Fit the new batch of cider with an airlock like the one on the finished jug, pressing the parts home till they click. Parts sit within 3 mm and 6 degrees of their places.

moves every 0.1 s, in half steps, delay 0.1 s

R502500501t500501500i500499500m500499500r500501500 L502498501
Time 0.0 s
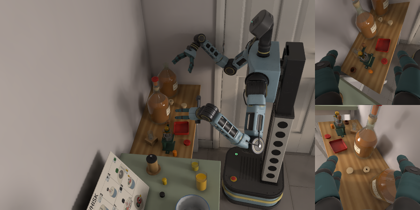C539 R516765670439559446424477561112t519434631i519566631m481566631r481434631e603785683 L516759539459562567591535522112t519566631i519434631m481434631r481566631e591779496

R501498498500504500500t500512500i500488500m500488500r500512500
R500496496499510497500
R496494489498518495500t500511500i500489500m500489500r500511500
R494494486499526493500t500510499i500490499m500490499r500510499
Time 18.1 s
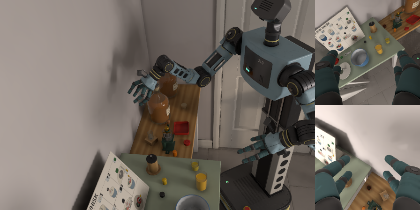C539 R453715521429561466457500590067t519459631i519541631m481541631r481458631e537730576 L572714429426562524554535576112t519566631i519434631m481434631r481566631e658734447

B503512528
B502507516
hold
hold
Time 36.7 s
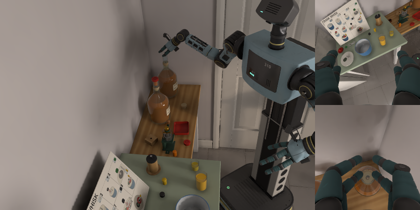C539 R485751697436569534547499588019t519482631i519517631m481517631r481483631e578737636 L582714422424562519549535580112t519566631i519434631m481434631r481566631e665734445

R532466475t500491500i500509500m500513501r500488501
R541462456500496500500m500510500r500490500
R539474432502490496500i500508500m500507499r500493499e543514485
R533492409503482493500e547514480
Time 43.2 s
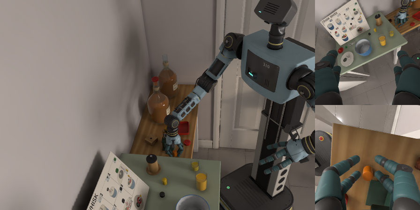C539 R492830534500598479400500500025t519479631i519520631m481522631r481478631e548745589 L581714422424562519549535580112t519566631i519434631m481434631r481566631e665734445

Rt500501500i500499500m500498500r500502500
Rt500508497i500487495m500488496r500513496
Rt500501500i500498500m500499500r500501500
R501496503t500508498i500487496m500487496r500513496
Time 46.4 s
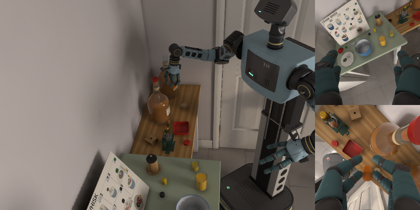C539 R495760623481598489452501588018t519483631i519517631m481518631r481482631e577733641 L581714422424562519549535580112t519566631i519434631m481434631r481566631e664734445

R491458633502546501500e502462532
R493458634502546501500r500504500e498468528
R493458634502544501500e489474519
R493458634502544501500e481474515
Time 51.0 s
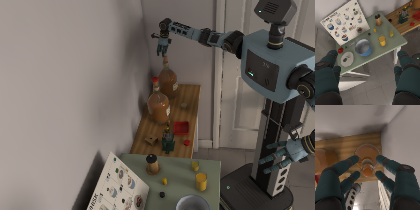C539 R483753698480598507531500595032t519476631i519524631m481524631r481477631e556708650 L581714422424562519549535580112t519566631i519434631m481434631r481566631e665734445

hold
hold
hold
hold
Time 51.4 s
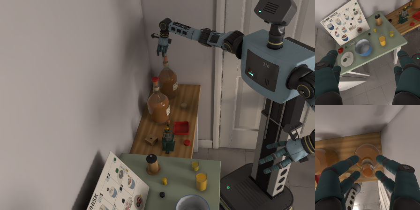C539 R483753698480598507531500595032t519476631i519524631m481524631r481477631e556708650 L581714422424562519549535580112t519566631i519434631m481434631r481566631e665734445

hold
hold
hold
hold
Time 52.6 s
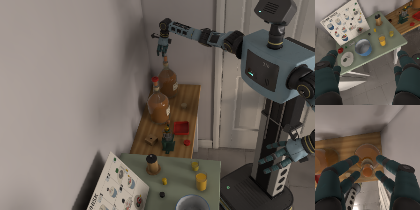C539 R483753698480598507531500595032t519476631i519524631m481524631r481477631e556708650 L581714422424562519549535580112t519566631i519434631m481434631r481566631e665734445

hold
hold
R505478498e508492506
R510462494t500494500i500506500m500506500r500493500
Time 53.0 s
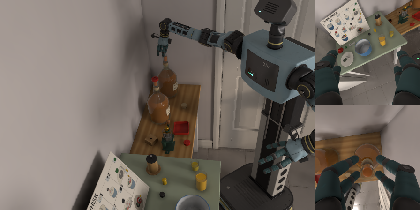C539 R483752698480598507531500595032t519476631i519524631m481524631r481477631e556707650 L581714422424562519549535580112t519566631i519434631m481434631r481566631e665734445

R512456479t500487500i500512500m500512500r500487500
R514464462500498500500
R515484436
R516502417502496501500i500504500
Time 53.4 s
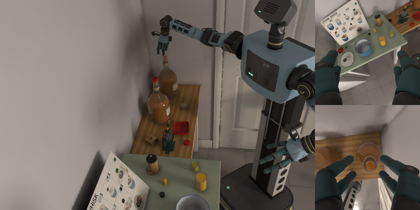C539 R485746693479598507531500595054t519464631i519535631m481535631r481465631e560710651 L581714422424562519549535580112t519566631i519434631m481434631r481566631e664734445

R517520404501494503500
R516530401501492503500
R518540398498490504500e548552483
R518546393498490504500
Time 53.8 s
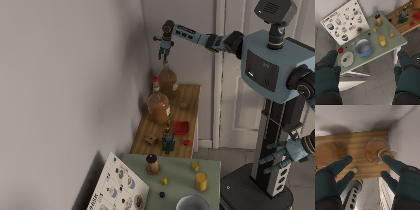C539 R487749679478597508528498596056t519463631i519536631m481536631r481464631e566718650 L581714422424562519549535580112t519566631i519434631m481434631r481566631e664734445

R521554388498488504500
R525558383499486506500
R526562382498486508500
R526562382498486508500e557546470
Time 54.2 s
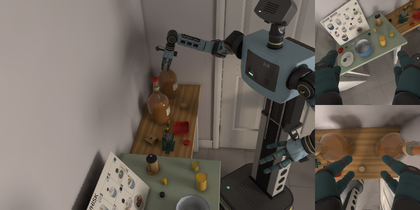C539 R490760658474596507520498598057t519463631i519536631m481536631r481464631e577729645 L581714422424562519549535580112t519566631i519434631m481434631r481566631e665734445

R527564384497484510500e554538471
R527566384497484510500e557534470
R529568385497484512500e556532467
R529568385498484513500
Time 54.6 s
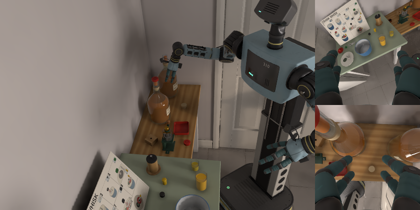C539 R494771638468595505512499599057t519463631i519536631m481536631r481464631e587735639 L581714422424562519549535580112t519566631i519434631m481434631r481566631e665734445

R530568388498482514500
R531568389498482514500
R533568389498480514500
R533570389497480516500
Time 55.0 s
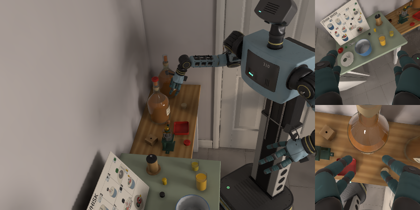C539 R499782619460592501502500600057t519463631i519536631m481536631r481464631e596739633 L581714422424562519549535580112t519566631i519434631m481434631r481566631e664734445

R532570391496480518500e550514462
R532572391496480518500e547512463
R533572394496480518500e543510461
R533572394495480520500e541510456
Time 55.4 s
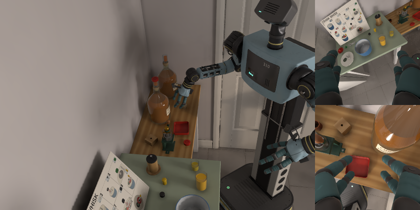C539 R504794601451587495490501600057t519463631i519536631m481536631r481464631e604742626 L581714422424562519549535580112t519566631i519434631m481434631r481566631e664734445

R535574395495480520500e540510453
R535574395494478522500
R534576397496478522500
R533576398495478524500
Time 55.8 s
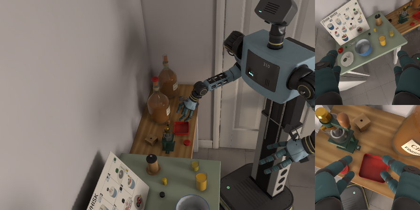C539 R509807582442580486478501598057t519463631i519536631m481536631r481464631e610744617 L581714422424562519549535580112t519566631i519434631m481434631r481566631e665734445

R532576400495478524500
R532572406493478523500
R527560422495480520500
R521546442495484515500
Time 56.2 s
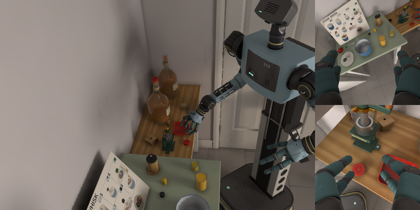C539 R514818566434571476467500594057t519463631i519536631m481536631r481464631e613746607 L581714422424562519549535580112t519566631i519434631m481434631r481566631e665734445

R514528467
hold
R501504498499498502500
R501502503
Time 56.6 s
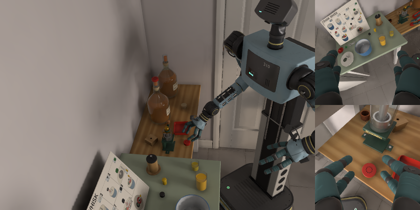C539 R515822561432568473463500593057t519463631i519536631m481536631r481464631e613747605 L581714422424562519549535580112t519566631i519434631m481434631r481566631e665734445

hold
hold
R492518503
R483534503499500497500
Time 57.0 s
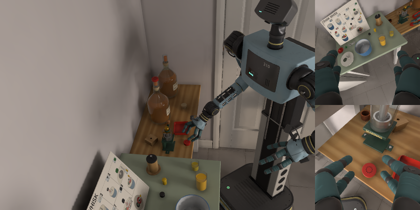C539 R515822561432568473462500593057t519463631i519536631m481536631r481464631e612747605 L581714422424562519549535580112t519566631i519434631m481434631r481566631e665734445

R475548501
R476550499
R479546497
R487536496
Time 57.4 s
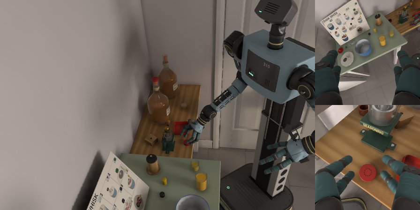C539 R511831561433569472462500593057t519463631i519536631m481536631r481464631e606750603 L581714422424562519549535580112t519566631i519434631m481434631r481566631e665734445

R493522497
hold
R499502502
Rt500506500i500494500m500494500r500506500
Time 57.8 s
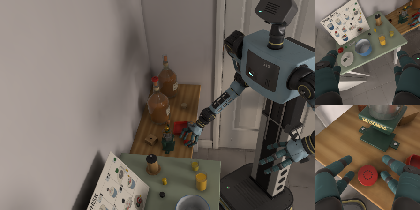C539 R510833560433569473462500593057t519463631i519536631m481536631r481464631e604751601 L582714422424562519549535580112t519566631i519434631m481434631r481566631e665734445

Rt500504500
Rt500518497i500473494m500473494r500527494
Rt500532489i500454479m500452479r500546480
Rt500541479i500446462m500443462r500554463
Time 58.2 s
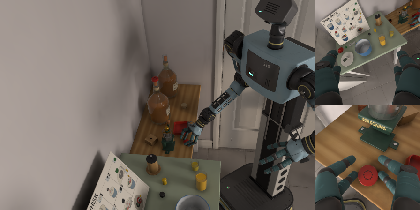C539 R510833560433569473462500593017t519480628i519514627m481528630r481475630e604751601 L581714422424562519549535580112t519566631i519434631m481434631r481566631e665734445

Rt500494503i500512504m500498501r500499502
Rt500483507m500498501
Rt500483507i500527511
hold
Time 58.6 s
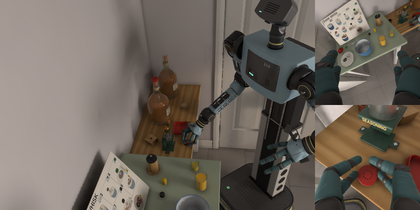C539 R510833560433569472462500593028t519476631i519520630m481528631r481472632e604751602 L582714422424562519549535580112t519566631i519434631m481434631r481566631e665734445

Rm500496500
R499500502r500502500
R499486502t500501500i500501500r500503500
R500470504m500495499
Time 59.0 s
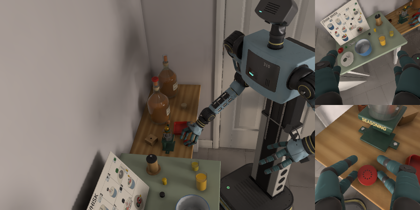C539 R510833560433569472462500593037t519473631i519527631m481528632r481471632e604751602 L581714422424562519549535580112t519566631i519434631m481434631r481566631e665734445

R499452515499502502500r500504499e520488527
R499438530499504502500i500499500r500505499
R497430556500508500500m500495499
R494424577500512500500r500506498
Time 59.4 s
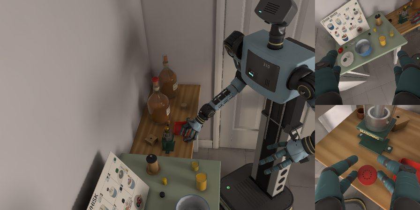C539 R510823565432569474464500593036t519474631i519526631m481527631r481471632e608748608 L581714422424562519549535580112t519566631i519434631m481434631r481566631e664734445

R491424593500518500500
R489424601499520502500m500494499r500507498
R489424606499524502500
R490426608499524502500e529466541
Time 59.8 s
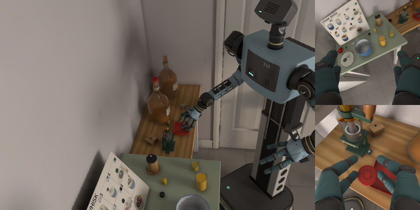C539 R509812579430569480473501596035t519474631i519526631m481527631r481472631e612745614 L581714422424562519549535580112t519566631i519434631m481434631r481566631e664734445

R489426610500526500500r500507499e525468536
R488428612502526501500r500508498e521468535
R488428612502528501500m500493498e519470529
R488430612502528501500
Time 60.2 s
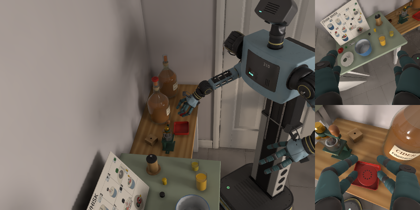C539 R507798600428569492489501599035t519474631i519526631m481528632r481472631e617737623 L581714422424562519549535580112t519566631i519434631m481434631r481566631e665734445

R488432612500528500500m500492498r500508498
R488432612500528500500
R488432612500528500500r500509498
R487430611502528501500m500491498e503478526
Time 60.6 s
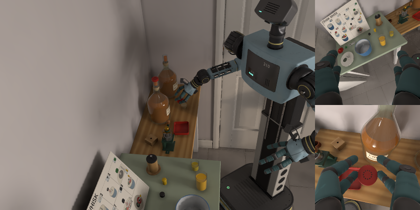C539 R505788616428569502503501600035t519474631i519526631m481528631r481473631e618734627 L581714422424562519549535580112t519566631i519434631m481434631r481566631e665734445

R487430609501528503500e498480528
R487432611502530501500r500509499e495492515
R487432611502530501500m500490498r500510499e491504505
R487432611502528501500e486504506
